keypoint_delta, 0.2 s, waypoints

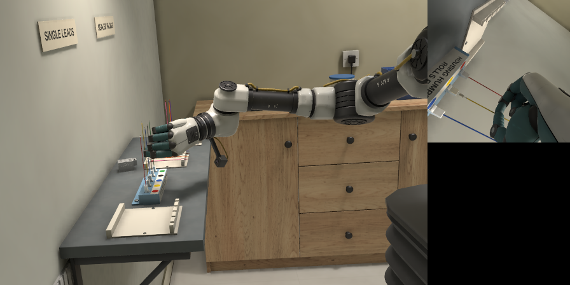R -186 304 1021, -99 13 1, -2 -1 -100, 0, tips 18 40 106, 19 50 108, 6 45 65, -10 42 57, -22 41 52. Base. Camera 1267, -2 28 96, 100 7 0

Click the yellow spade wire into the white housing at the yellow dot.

R500505500500500499500500499t501504497i501498498m500500500r500499501l500500500 B500500500
